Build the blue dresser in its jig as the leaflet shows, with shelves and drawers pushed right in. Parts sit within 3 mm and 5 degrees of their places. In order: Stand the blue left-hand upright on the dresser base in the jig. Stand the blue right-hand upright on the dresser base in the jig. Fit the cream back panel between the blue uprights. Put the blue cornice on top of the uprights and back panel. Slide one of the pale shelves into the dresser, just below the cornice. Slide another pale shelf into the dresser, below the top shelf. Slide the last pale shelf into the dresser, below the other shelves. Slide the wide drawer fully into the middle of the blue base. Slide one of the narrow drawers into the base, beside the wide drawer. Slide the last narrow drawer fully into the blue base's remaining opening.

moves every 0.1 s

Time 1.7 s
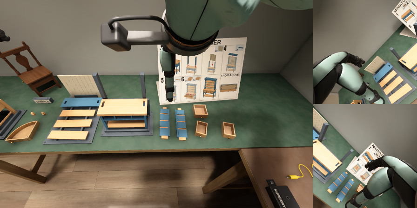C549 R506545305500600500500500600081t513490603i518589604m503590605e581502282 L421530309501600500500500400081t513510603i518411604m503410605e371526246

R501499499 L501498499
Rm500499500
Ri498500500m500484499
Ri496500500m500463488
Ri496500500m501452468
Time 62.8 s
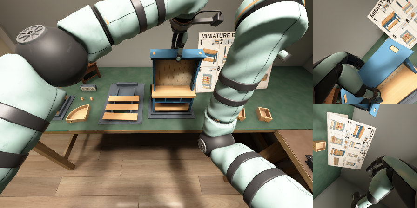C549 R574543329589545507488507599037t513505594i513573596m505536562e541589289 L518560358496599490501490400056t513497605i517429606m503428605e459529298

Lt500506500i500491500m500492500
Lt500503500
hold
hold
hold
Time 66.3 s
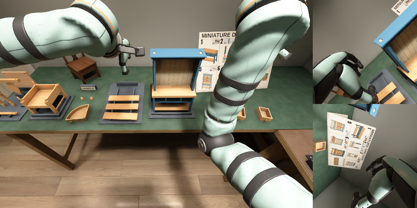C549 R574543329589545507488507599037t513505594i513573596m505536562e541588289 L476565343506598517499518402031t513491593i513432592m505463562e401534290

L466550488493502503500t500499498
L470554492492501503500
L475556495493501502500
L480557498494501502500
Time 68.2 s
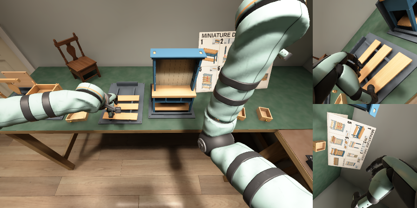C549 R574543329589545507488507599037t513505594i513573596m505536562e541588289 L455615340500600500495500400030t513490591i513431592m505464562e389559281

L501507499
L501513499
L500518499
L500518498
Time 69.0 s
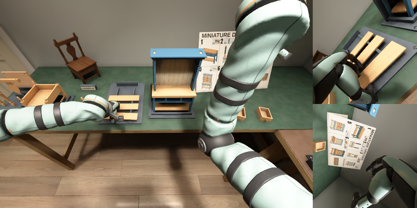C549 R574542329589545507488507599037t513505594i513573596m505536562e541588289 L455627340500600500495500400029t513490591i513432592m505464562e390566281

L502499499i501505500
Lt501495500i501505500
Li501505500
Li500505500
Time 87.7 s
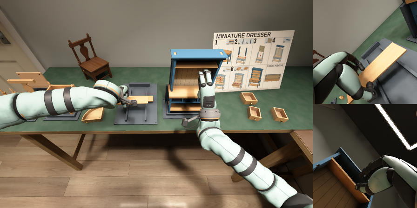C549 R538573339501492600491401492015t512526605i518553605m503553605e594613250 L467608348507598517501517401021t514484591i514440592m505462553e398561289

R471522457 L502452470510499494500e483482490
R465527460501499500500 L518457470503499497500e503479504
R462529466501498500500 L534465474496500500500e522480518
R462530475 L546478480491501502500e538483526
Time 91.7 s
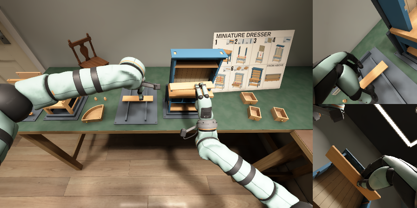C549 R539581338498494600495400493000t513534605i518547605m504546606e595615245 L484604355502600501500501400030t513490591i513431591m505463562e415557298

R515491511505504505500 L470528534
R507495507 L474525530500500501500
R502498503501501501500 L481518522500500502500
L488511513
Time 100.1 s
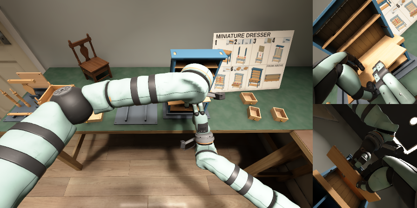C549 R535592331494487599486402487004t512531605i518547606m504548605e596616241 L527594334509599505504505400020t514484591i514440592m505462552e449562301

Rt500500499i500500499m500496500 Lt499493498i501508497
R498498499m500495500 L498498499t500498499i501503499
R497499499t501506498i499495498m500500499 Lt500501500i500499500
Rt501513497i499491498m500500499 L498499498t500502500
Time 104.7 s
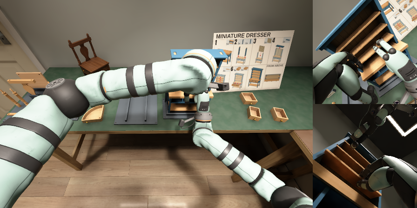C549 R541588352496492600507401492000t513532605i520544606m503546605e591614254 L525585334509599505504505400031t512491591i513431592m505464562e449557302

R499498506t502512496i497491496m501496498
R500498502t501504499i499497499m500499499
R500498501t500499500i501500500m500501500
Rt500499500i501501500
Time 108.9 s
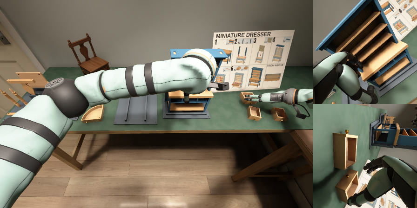C549 R621620360504570571400500506071t512498604i518581606m503581605e621558266 L525585333509599505504505400031t512491591i513431592m505464562e448557302

R498515507
R499513505
R499509503
R499504501t500504500i500498500m500497500
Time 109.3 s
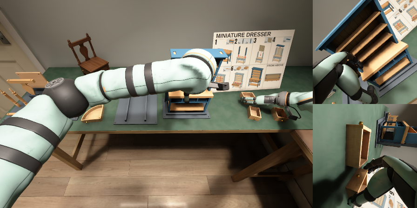C549 R621627363505570571400500506071t512498604i518581606m503581605e616564270 L525585333509599505504505400031t512491591i513431592m505464562e448556301

R499501499t500506500i500497500m500495500
Ri500497500
Rt500505500i500497500m500495500
R498498499t500505500i500497500m500495500
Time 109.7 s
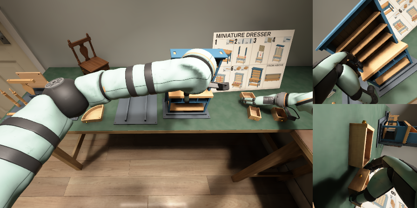C549 R622627363505570572400500507061t513503604i518577606m503576605e616565271 L525585333509599505504505400031t512491591i513431592m505464562e448556301

Rt500505500i500497500m500495500
Rt500501500i500497500m501500500
Ri500497500
Ri500497500
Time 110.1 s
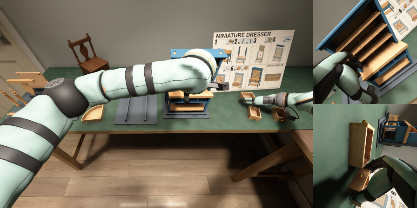C549 R621628363505570572400500507057t513505604i518574606m504575605e615565271 L525585333509599505504505400031t512491591i513431592m505464562e448556301

R498497497t500504500i499500500m500498500
Rt501511500i500496500m499496500
Rt501518499i500492500m499494499
Rt501518499i500490500m500494499
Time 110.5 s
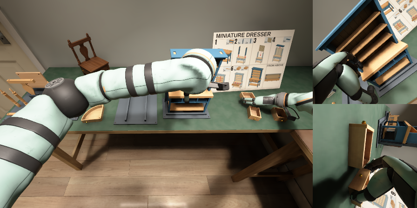C549 R621627363505570572400500507055t513507604i518574606m503574605e616565271 L525585333509599505504505400031t512491591i513431592m505464562e448556301

Ri500489499m500493499
hold
R499496498t500517498 L495498496500502501500
R500493499 L490499492500505501500
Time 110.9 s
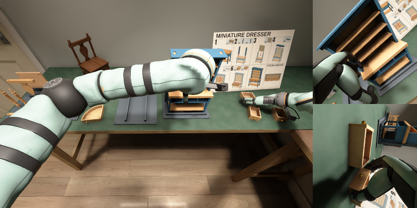C549 R621627363505570572400500507054t513507605i518573605m503574605e616565271 L524585332508600505502505400031t512491591i513431592m505464562e447556301

R500485499 L487499490499507501500
R499475499 L485499490499507502500
R500464501500500501500 L489499492500505501500
R501455504499501501500
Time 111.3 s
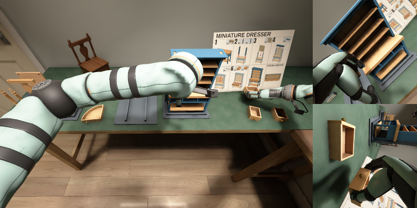C549 R622615364505570571400500507054t512507604i518573605m503574605e618559269 L519585329507600504493505400031t512491591i513431592m505464562e441558302

R501459505
R500470504500501501500e496485506 L499498499
R500482502e496492506
R499491500500500500500
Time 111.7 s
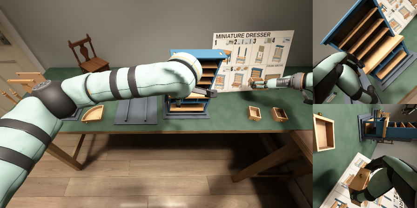C549 R623605366505570571400499508054t512507604i518573605m503574605e618551270 L519586330507600504493504400031t512491591i513431592m505464562e441558302

L499499498
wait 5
L499498498
hold
hold
hold
Lt501500501i500499502m500500502
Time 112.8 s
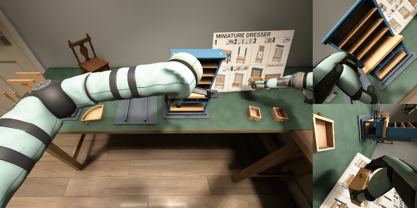C549 R623605366505571571400499508054t512507604i518573605m503574605e618551270 L519585329507600504493504400031t512491591i513431592m505464562e441558302

Lt502503507i500494508m499498512
Lt503511511i502487512m498487530
Lt499517511i503483510m498462540
Lt499516506i505487505m499454531
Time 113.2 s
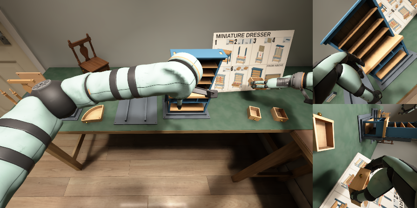C549 R623605366505571571400499508054t512507604i518573605m503574605e618551270 L519585329507600504493504400062t514504604i515414604m503444599e441558302

Lt499510501m500459514
Lt499504499i502499500m500478501
Lm500489500
Lm500495500
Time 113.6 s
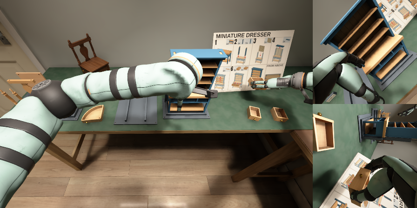C549 R623605366505571571400499508054t512507604i518573605m503574605e618551270 L519585329507600504493504400081t513510603i518411604m503412605e441558302

B500500499
B500498492
B501494478
L501498499500501501500 B502489462
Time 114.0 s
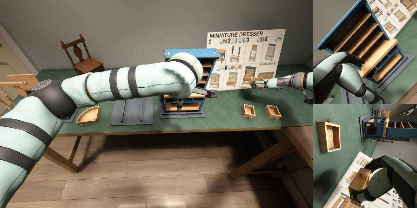C549 R624604366505571571400499508054t512507604i518573605m503574605e618551272 L520585329508600504493504400081t512510603i518411604m503410605e440558301

B503485449
L503499499500500500500 B503482440
B503481434
B503480431
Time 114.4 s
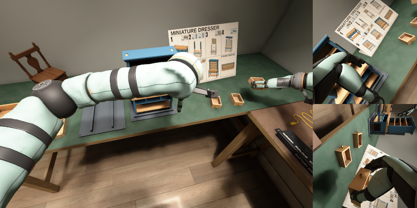C549 R623605366505571571400499508054t512507604i518573605m503574605e615551273 L519585329507600503492504400081t512510603i518411604m503410605e437558299

B503481433
R497497498 B503483440
B502485449
B502489462
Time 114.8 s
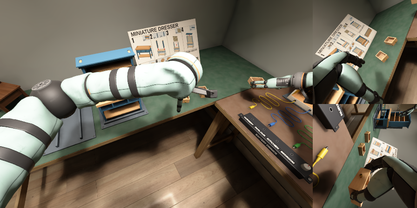C549 R622605366505571571400499508054t512507604i518573605m503574605e616551272 L519585329507600504492504400081t512510603i518411604m503410605e438558301

B501493477
hold
Rt500517498i499490500m501493499
hold
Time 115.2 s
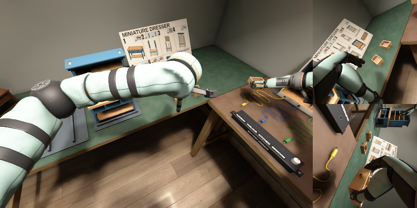C549 R623604366505571571400499508054t512507604i518573605m504574605e618551270 L519585329507600504492504400081t512510603i518411604m503410605e440558302

hold
hold
hold
L499498498
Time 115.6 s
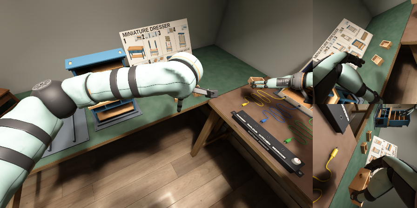C549 R623605366505571571400499508054t512507604i517573605m504574605e618551270 L519585329507600504492504400081t512510603i518411604m503410605e441558302

hold
hold
hold
L501502503501505501500t500491501i500504501m500504500
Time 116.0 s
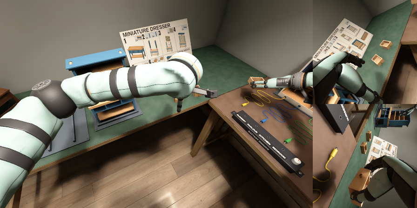C549 R623605366505571571400499508054t512507604i517573605m504574605e618551270 L519585329507600504491504400081t512510603i518411604m503411605e441558302

L502506508503511503500t500486501i500509501m500509500
L504512516505519506500t500486501i500512501m500511500
L506518523506526508500t500494500i500511500m500511500
L508521526507530508500t500496500i500504500m500505500
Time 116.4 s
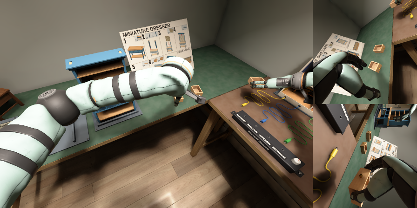C549 R623605366505571571400499508054t512507604i517573605m504574605e618551270 L522593338499600510459509409060t512497604i518424606m503423605e440564301

L508522527508532509500i500503500m500505500
L508522527509532509500t500495500i500501500m500501500
L508522527509533509500t501492500i500504500m500501500
L507522527508533509500t500499500i500499500
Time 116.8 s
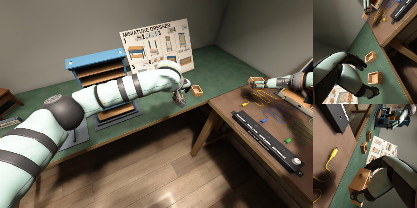C549 R623605366505571571400499508054t512507604i517573605m504574605e618551270 L526603351493597524420509441053t513491604i518427606m504425605e441568300

L507522527508532508500t500503500i500501500m500502500
L507522526508531508500i500499500
L507520524507529508500t500503500
L505514518506522506500
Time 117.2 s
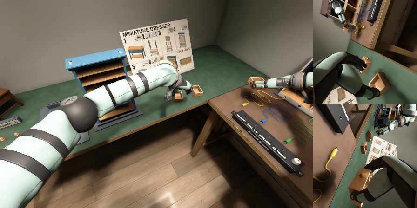C549 R623605366505571571400499508054t512507604i517573605m504574605e618551270 L529613363495593537402502483056t513495604i518426606m504426606e450569299

L503507511504514503500
L500502504502507502500
hold
hold
hold
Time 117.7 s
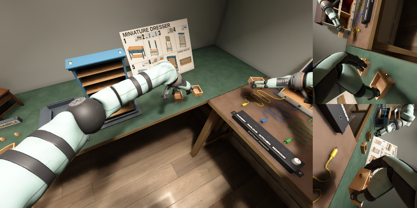C549 R623605366505571571400499508054t512507604i517573605m504574605e618551270 L530614365496592540400500492056t513495604i518426606m504427606e455569298

L499502499
L499507500
L498514501500500499500
L497519502
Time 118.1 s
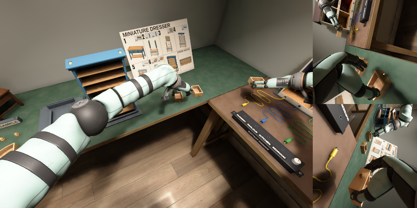C549 R623605366505571571400499508054t512507604i517573605m504574605e618551270 L530619366497592539400500492056t513495604i518426606m504427606e457571297

L498519502
L499516502
L499511500501500500500
L498506498t500497500i500502500m500503500
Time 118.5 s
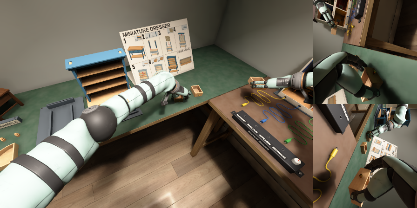C549 R623605366505571571400499508054t512507604i517573605m504574605e618551270 L530627368497592540400500492056t513495604i518426606m504427606e462573295

L498502498t500495500i500504500m500505500
L498499498t500495500m500505500
L499498497t500495500i500504500m500505500
Lt500495500i500504500m500505500
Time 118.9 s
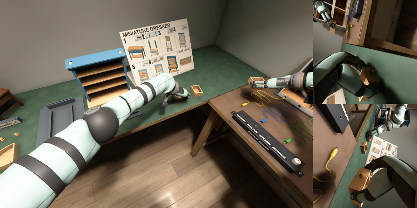C549 R623605366505571571400499508054t512507604i517573605m504574605e618551270 L530628368497592540400500492047t513490604i518430606m504432606e464573294

Li500504500m500505500
Lt500496500i500505500m500506500
Lt500501500i500505500m500500499
Li500505500
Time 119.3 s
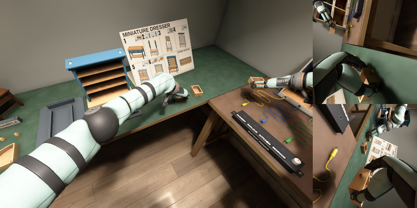C549 R623605366505571571400499508054t512507604i517573605m504574605e618551270 L530628368497592540400500492041t513489605i518435606m504435606e464573294

Lt500495499i500502499m500503499
L497497496t501487499i500505499m500505500
Lt501481497i500508498m500507499
Rt502517498i500489500 Li500510498
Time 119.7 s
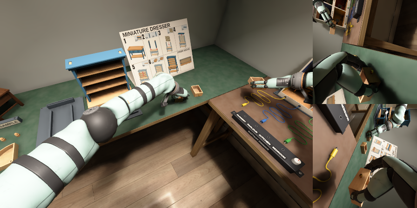C549 R623605366505571571400499508054t512507604i517573605m504574605e618551270 L530628368497591540400500492039t513488604i518435605m503436605e462574294

Lt501482497i500511498m500508498
hold
R495498498498499499500 L499496497
R488499497496496498500 L499494498
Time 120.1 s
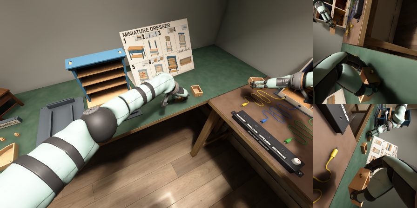C549 R622605366505571570400499507054t513507604i518573605m504574605e618551271 L530627368497592540400500492039t513487604i518436605m503436605e462573294

R476498496491492495500 L498487499
R462498493485487490500 L497478498
R451494488484484487500 L494467499500498500500
R445490484485484484500 L489455502499496499500
